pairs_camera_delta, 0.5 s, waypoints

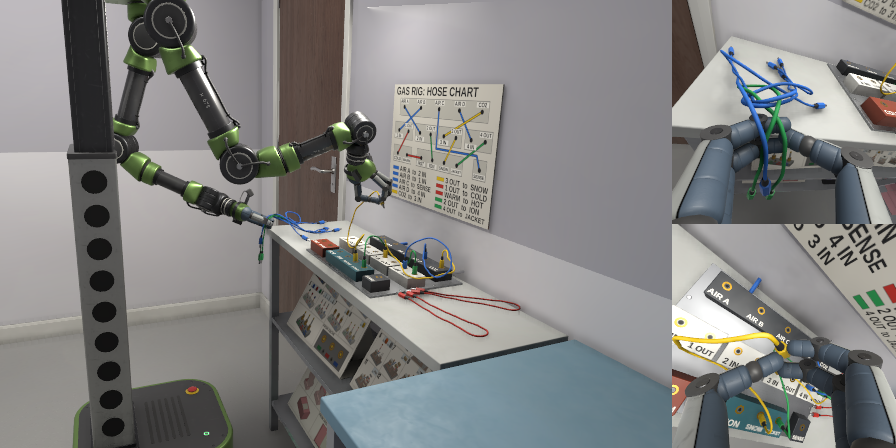R 133 -64 1538, 55 79 29, 78 -35 -52, 0, tips 0 -9 128, 12 11 131, -12 0 129. L -217 3 1791, 87 37 32, 32 5 -95, 0, tips 0 3 129, 12 -2 131, -12 -3 130. Base. Camera 1334, 3 -97 -24

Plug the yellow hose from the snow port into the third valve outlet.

R: position x=+83 y=+16 z=-107 rotation rx=+18.5 ry=+17.5 rz=+11.6 thumb thumb_x=+0 thumb_y=+3 thumb_z=-3 index index_x=+0 index_y=-5 index_z=-2 middle middle_x=+0 middle_y=-1 middle_z=-1 | L: position x=+0 y=+0 z=+0 thumb thumb_x=+0 thumb_y=-6 thumb_z=-4 index index_x=+0 index_y=+5 index_z=-3 middle middle_x=+0 middle_y=+5 middle_z=-3 | base forward=+0 left=+0 turn_left=+0.0
